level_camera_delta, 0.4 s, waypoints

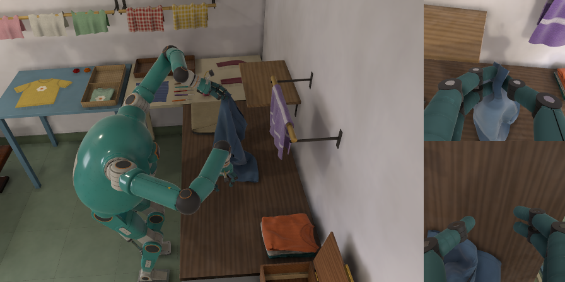R -4 1241 1069, 0 100 0, -97 0 -22, 50, tips 0 -34 146, 12 33 147, -12 33 147. L 19 958 1384, 84 54 3, 6 -4 -100, 1, tips 0 14 145, 12 -4 146, -12 -4 146. Base. Camera 2170, -3 67 74, 100 5 0

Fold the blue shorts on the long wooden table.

R500500500500500500501t500500500i500500500m500501500 L492432470501500485499t500479490i500516492m500516492 B500500500
